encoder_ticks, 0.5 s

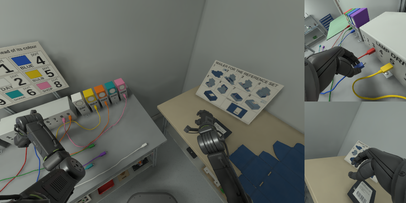R joints -11 20 -12 133 -24 -65 58, 465 -231 1015, 52 2 -85, 76 -48 45, 21, tips 13 22 104, 20 56 106, 5 57 105, -8 34 56, -18 33 50. L joints 24 13 47 79 -41 -79 76, 394 631 917, 22 14 -97, 54 -84 0, 8, tips 13 -29 104, 20 -50 105, 6 -50 105, -8 -36 47, -18 -35 43. Torso joints 844. Base. Head 0 48. Camera 131 1 1513, 67 0 -74, 0 -100 0
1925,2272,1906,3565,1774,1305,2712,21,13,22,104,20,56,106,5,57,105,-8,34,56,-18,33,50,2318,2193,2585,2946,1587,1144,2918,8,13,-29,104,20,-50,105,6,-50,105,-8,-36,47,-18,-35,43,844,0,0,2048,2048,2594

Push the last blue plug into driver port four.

1924,2273,1906,3567,1773,1304,2712,21,13,22,105,20,57,106,5,57,105,-8,34,56,-17,33,49,2433,2231,2621,2749,1499,1247,2961,0,15,-53,94,18,-40,101,4,-38,99,-9,-36,47,-18,-35,43,844,0,0,2048,2049,2594
